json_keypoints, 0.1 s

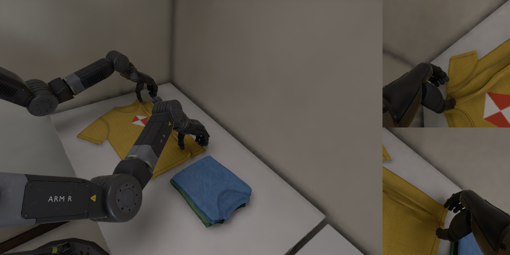R 617 -13 51, 3 0 -100, 100 0 3, 54, tips 15 12 124, 21 81 126, 4 82 125, -12 82 122, -28 86 109. L 617 332 51, 3 -1 -100, -100 -1 -3, 45, tips 15 -17 125, 21 -77 126, 4 -77 125, -12 -78 122, -28 -80 110. Base. Camera 194 -532 682, 48 60 -64, 82 -57 8
{"right": {"points": [613.2, -12.9, 171.3, 580.1, -12.7, 50.1, 654.1, -12.7, 52.5], "thumb": [14.9, 12.5, 124.4], "index": [20.8, 81.2, 125.6], "middle": [4.1, 81.9, 125.4], "ring": [-12.3, 82.1, 121.8], "little": [-28.0, 85.9, 109.4]}, "left": {"points": [613.4, 333.1, 171.1, 584.6, 331.7, 50.1, 650.0, 332.3, 52.2], "thumb": [14.9, -16.8, 124.7], "index": [21.0, -77.3, 125.5], "middle": [3.6, -77.2, 125.3], "ring": [-12.4, -77.8, 121.8], "little": [-27.9, -79.6, 109.6]}, "base": [0.0, 0.0, 0.000]}

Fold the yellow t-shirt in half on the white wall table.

{"right": {"points": [613.3, -13.2, 167.0, 576.8, -13.0, 45.7, 657.7, -13.0, 48.4], "thumb": [14.9, 9.1, 124.4], "index": [20.8, 83.8, 125.5], "middle": [4.1, 85.9, 125.4], "ring": [-12.3, 84.8, 121.8], "little": [-28.0, 89.9, 108.4]}, "left": {"points": [614.0, 331.0, 166.5, 582.1, 330.8, 45.5, 653.0, 330.8, 47.6], "thumb": [14.9, -14.8, 124.7], "index": [21.0, -80.3, 125.5], "middle": [3.6, -81.2, 125.3], "ring": [-12.4, -80.8, 121.8], "little": [-27.9, -84.6, 109.6]}, "base": [0.0, -0.1, 0.000]}
